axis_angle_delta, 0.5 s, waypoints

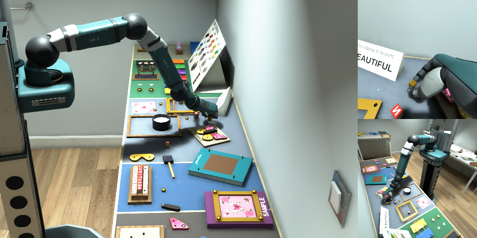R 743 110 28, 28 48 -83, 86 -51 0, 9, tips 15 29 124, 15 61 126, 7 44 74. Base. Camera 79 -1585 1017, 26 84 -48, 96 -29 1

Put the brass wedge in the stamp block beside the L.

position: 0.1 0.1 0.0; rotation: -0.67 0.32 0.67 14.8; gripper: 0.0; thumb: 0.0 0.4 -0.1; index: 0.0 -0.6 -0.2; middle: 0.0 0.0 -0.2
base: 0.0 0.0 0.0
